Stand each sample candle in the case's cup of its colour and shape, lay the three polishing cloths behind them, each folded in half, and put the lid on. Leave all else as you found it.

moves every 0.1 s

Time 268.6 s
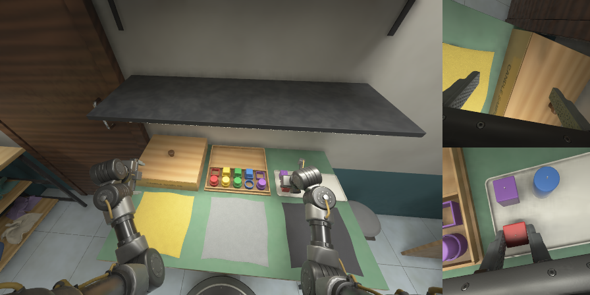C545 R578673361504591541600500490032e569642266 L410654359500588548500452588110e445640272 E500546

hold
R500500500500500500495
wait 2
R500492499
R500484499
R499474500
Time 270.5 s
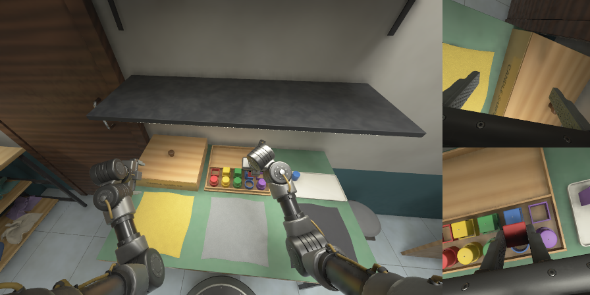C545 R533657373504591541600500491032e562635284 L410654359500588548500452588110e445640272 E500546

R445499513
R446499513
R446499513
R447499513500499500500
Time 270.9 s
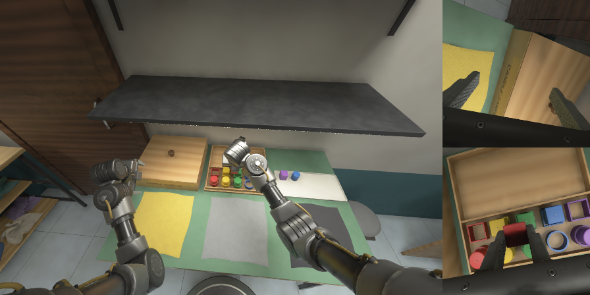C545 R513657378504591541600500491032e556628294 L410654359500588548500452588110e445640272 E500546

R447500513
R451502512
R456505511
R468512508
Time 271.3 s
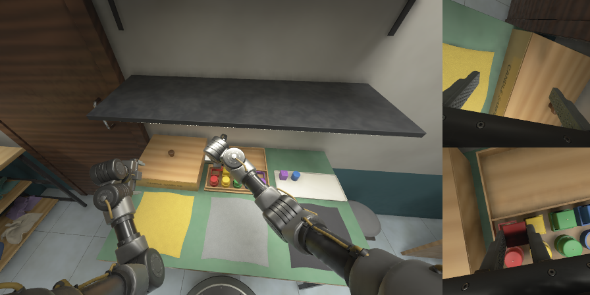C545 R496658382504591540600499491032e546620303 L410654359500588548500452588110e445640272 E500546

R480517505
R492519501
R498516500
hold
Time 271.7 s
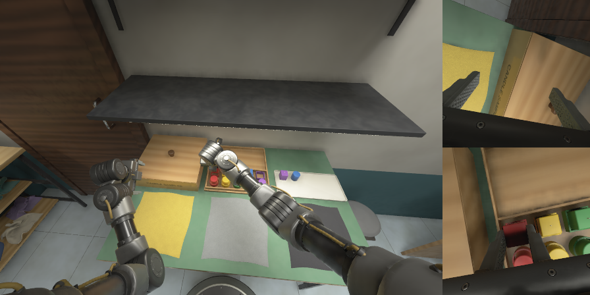C545 R492664383504591541600500492032e543617304 L410654359500588548500452588110e445640272 E500546

R500504500
hold
hold
hold
R500501500
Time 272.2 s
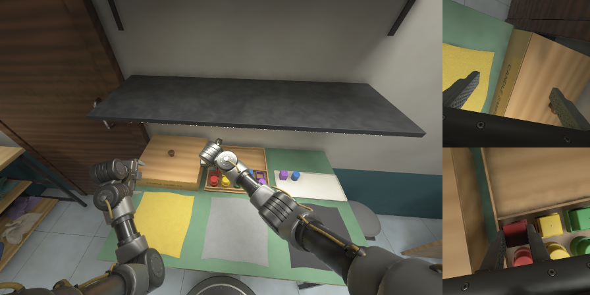C545 R492665383504591541600500492032e543617304 L410654359500588548500452588110e445640272 E500546

R500502500
R499504500
R499505500
R500507500
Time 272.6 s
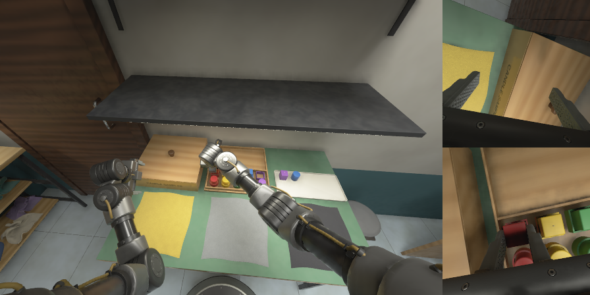C545 R492667383504591541600500492032e543617304 L410654359500588548500452588110e445640272 E500546

R501508500e503499502
R501509500
R500508500
R500508500
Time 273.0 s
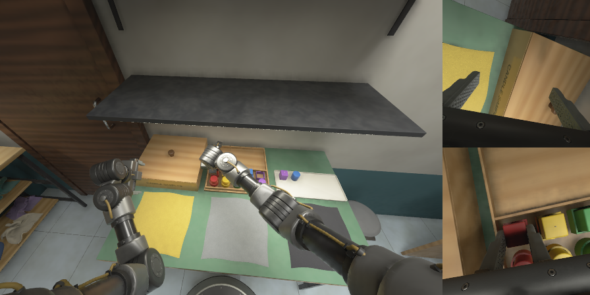C545 R492670383504591541600500492032e543617305 L410654359500588548500452588110e445640272 E500546

R500506500
hold
R500501499500500500511
hold
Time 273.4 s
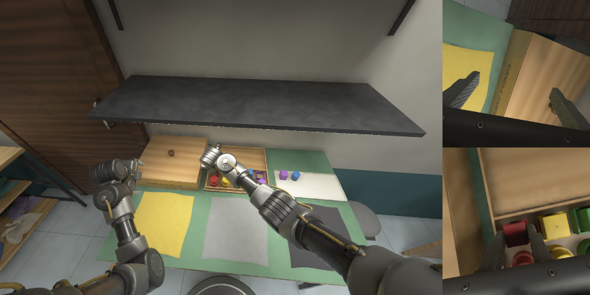C545 R492671383504591541600500492042e543617305 L410653359500588548500452588110e445640272 E500546

hold
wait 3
R500491500
R502481500
R509473500
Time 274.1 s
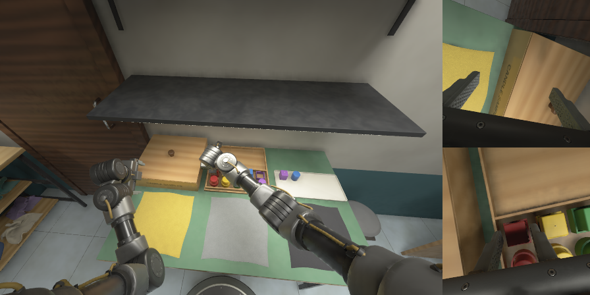C545 R492668383504591541600500492043e543617304 L410654359500588548500452588110e445640272 E500546

R520473499
R536480498
R549489497
R559496497
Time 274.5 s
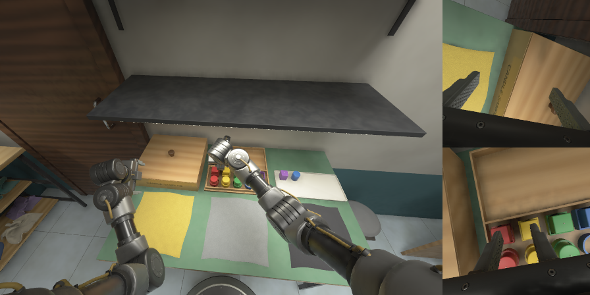C545 R503660382503591541600500492043e550621302 L411654359500588548500452588110e445640272 E500546

R562499496
R561500496
R561501496
R561501497
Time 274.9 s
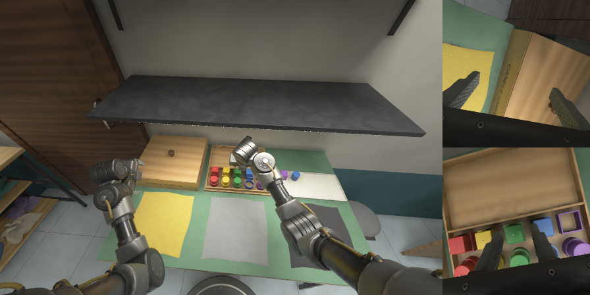C545 R523660381503591541600500492043e560629294 L410653359500588548500452588110e445639272 E500546

R562501497
R561500497
R562500496
R561500496
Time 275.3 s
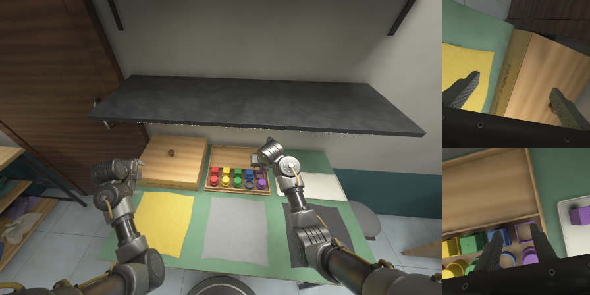C545 R549660380503591541600500492043e565633288 L410653359500588548500452588110e445640272 E500546

R561500496
R561500497
R562500496
R559501496
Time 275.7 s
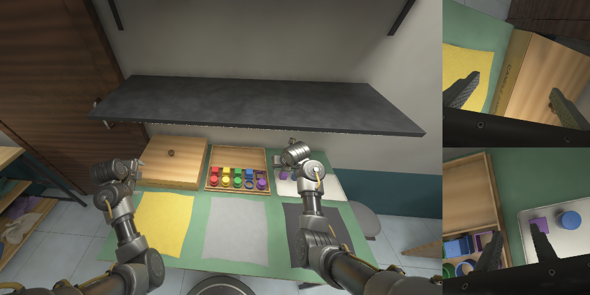C545 R572660378503591541600500492043e568634285 L410653359500588548500452588110e445640272 E500546

R557502496
R548507497e515497504
R539513498e519498501
R525517499e519500496
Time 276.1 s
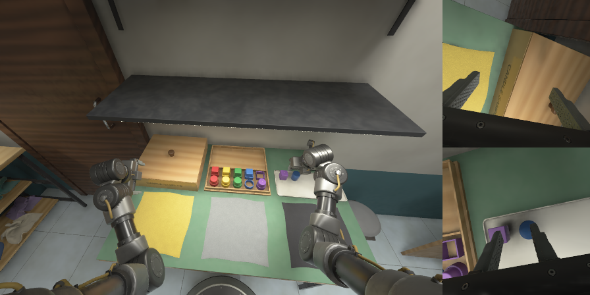C545 R591662377503591541600500492043e573633286 L410653359500588548500452588110e445640272 E500546

R514519499e517502493
R504517499e513502492
R501514499e510502493
R500511500e507501495
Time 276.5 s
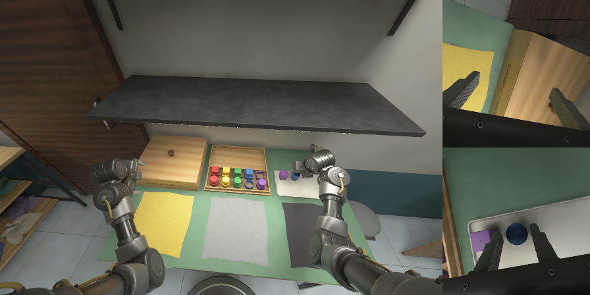C545 R594668377504591541600500492043e578634283 L410653359500588548500452588110e445639272 E500546

R500510500e506501496
R500508500e504501497
R499506500501500501500e503501497
hold
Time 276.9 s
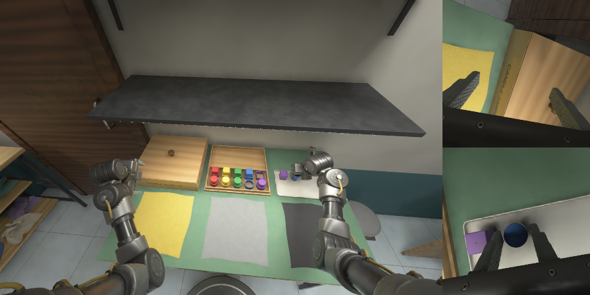C545 R594672377503591541600500492043e580634282 L410654359500588548500452588110e445640272 E500546

hold
hold
R500500500500500500495
hold
hold
